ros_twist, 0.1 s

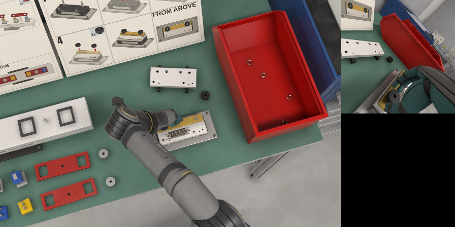R 499 59 77, 1 1 -100, 8 -100 -1, 31, tips 12 18 104, 20 61 106, 5 62 106. Base. Camera 172 149 1264, 28 -9 -95, -29 -96 1

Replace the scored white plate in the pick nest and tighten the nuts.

twist: {linear: {x: 0.005, y: 0.007, z: -0.004}, angular: {x: -0.04, y: -0.01, z: -0.76}}
gripper: {position: 0.031}
thumb: {thumb_x: 0.000, thumb_y: 0.000, thumb_z: 0.000}
index: {index_x: 0.000, index_y: 0.000, index_z: 0.000}
middle: {middle_x: 0.000, middle_y: 0.000, middle_z: 0.000}
cmd_vel: {linear: {x: 0.000, y: 0.000}, angular: {z: 0.00}}
